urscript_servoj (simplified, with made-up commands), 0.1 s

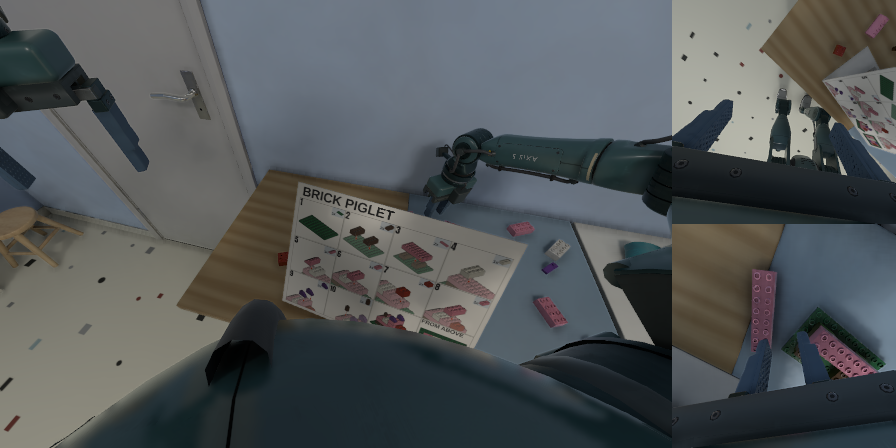R joints 76 61 -98 80 -91 64 12, 492 -403 856, 6 6 -100, 12 -99 -5, 30. L joints 124 47 -100 106 116 -98 59, 407 199 1186, 0 0 -100, 0 -100 0, 110. Torso joints 443. Base. Head -15 50. Camera 104 -20 1367, 62 -17 -77, -26 -97 0
right: servoj([1.3188, 1.0730, -1.7088, 1.3991, -1.5913, 1.1162, 0.2073])
right: rq_move(184)
left: servoj([2.1694, 0.8223, -1.7498, 1.8498, 2.0327, -1.7136, 1.0247])
left: rq_move(0)
set_torso([0.443])
set_base([0.000, 0.000, 0.0000])
set_head([-0.2637, 0.8725])

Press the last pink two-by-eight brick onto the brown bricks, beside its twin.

right: servoj([1.3233, 0.9859, -1.7128, 1.3489, -1.6112, 1.1523, 0.4027])
set_head([-0.2614, 0.8702])
